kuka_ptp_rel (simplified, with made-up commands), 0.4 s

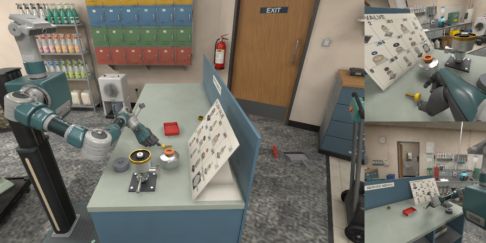R joints 69 18 -94 105 18 -110 167, 564 11 48, 65 21 -73, 32 -95 1, 20, tips 15 22 124, 15 71 125, 7 43 74, -10 40 65, -21 39 58. Torso joints 693. Base. Camera 701 -906 648, -1 89 -46, 100 0 -1

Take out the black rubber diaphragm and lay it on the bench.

PTP_REL {A1 0.05, A2 0.17, A3 0.12, A4 0.52, A5 0.07, A6 -0.38, A7 -0.01}
GRIP(27.2)
SET_thumb({thumb_x -0.7, thumb_y -8.1, thumb_z 1.4})
SET_index({index_x -0.4, index_y 8.6, index_z 1.5})
